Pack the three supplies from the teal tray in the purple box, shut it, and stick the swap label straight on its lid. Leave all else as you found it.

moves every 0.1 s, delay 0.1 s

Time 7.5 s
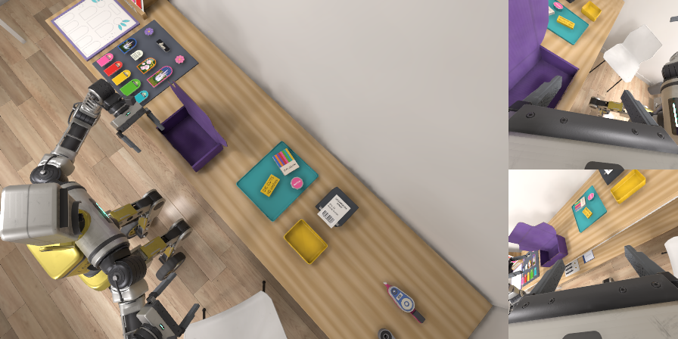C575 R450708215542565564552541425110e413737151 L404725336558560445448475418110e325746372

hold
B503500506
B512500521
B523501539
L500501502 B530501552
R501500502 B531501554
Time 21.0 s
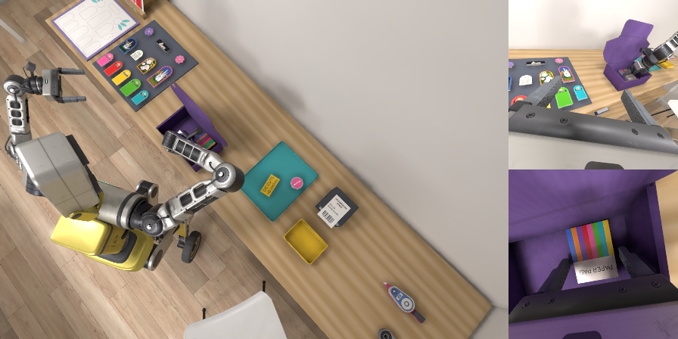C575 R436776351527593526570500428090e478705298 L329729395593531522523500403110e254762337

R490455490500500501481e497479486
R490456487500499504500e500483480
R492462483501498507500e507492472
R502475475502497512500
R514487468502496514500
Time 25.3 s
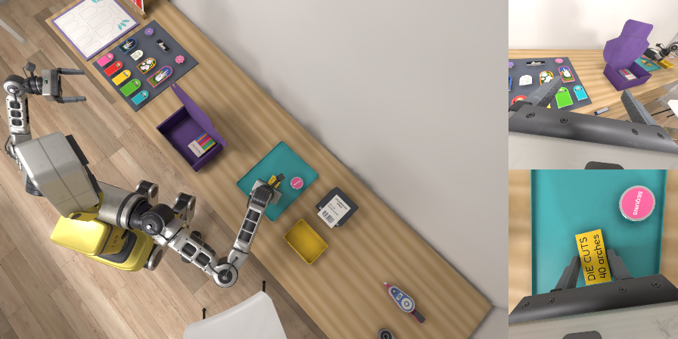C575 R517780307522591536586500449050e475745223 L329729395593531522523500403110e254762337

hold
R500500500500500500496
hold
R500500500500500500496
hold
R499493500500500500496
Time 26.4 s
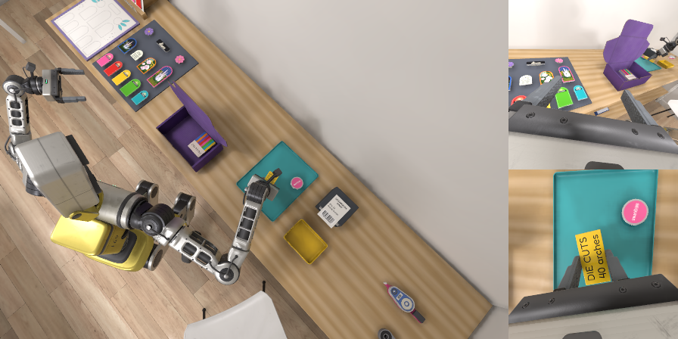C575 R511765309522591535585500447043e477744226 L329729395593531522523500403110e254762337

R454482507494507502500e510490512
R451488507494508503500e511487515
R450490508494508503500e513485520
R449492509495507503500
R449492512495507503500
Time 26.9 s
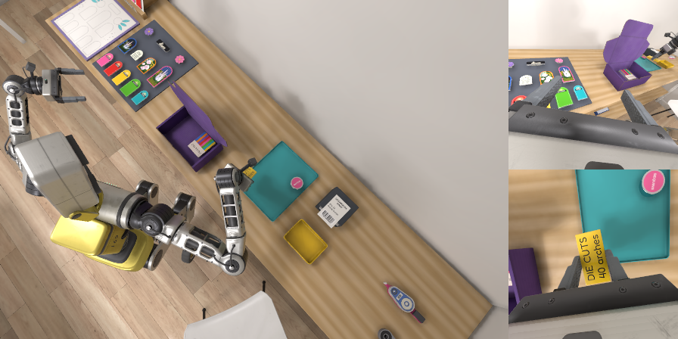C575 R486757312523595522577496437043e483737234 L329729395593531522523500403110e254762337

R450492514496507502500
R450493517497506502500
R451494519498506502500
R452496522499505501500
R454497526500504500500e499466555
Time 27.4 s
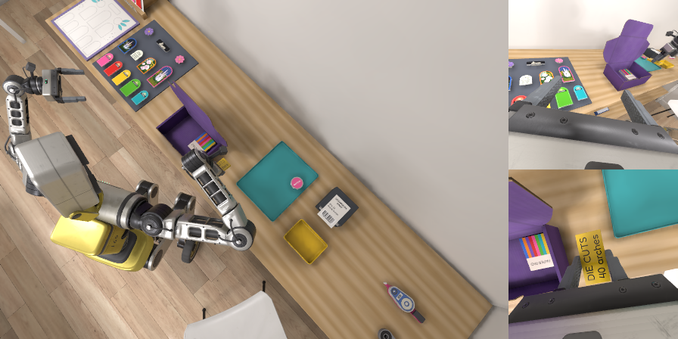C575 R460753320523596514569494428043e489724255 L329729395593531522523500403110e254762337

R457499530502502499500e494466553
R460501535504501498500
R466504539506500498500
R472506542508498497500
R480507539509497496500
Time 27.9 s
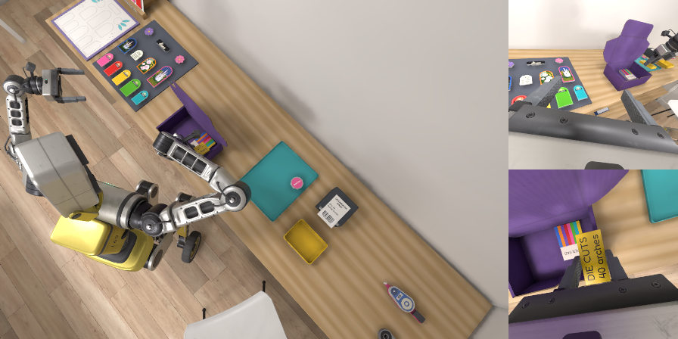C575 R438753337527594519567496426043e484708284 L329729395593531522523500403110e254762337

R487506531508497496500
R493504520505498498500
R498501509
R500500502501499500500
R501500500
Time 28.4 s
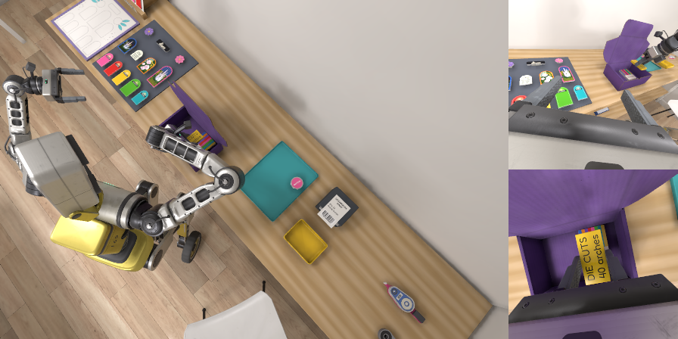C575 R433755349530591529570500428043e479706297 L329729395593531522523500403110e254762337

hold
R502507501
R505520503
R508532506e503513502
R509540508e503516503
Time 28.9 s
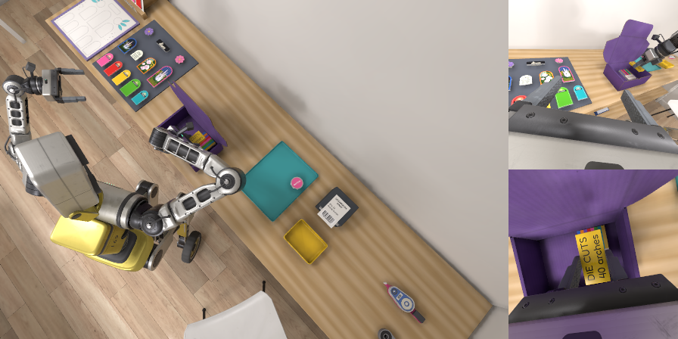C575 R434761349530591529570500429043e480708297 L329729395593531522523500403110e254762337

R509539508e503518503
R507532506e502515503
R504519504
R502508502
R501502500500501500515
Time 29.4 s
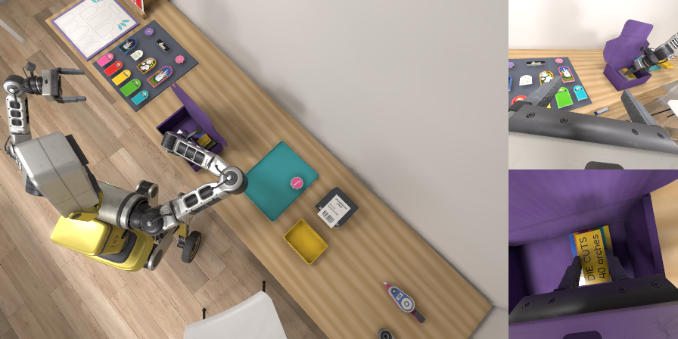C575 R438777353530591529570500429043e481715298 L329729395593531522523500403110e254762337

hold
hold
hold
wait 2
R497487498
R493473495
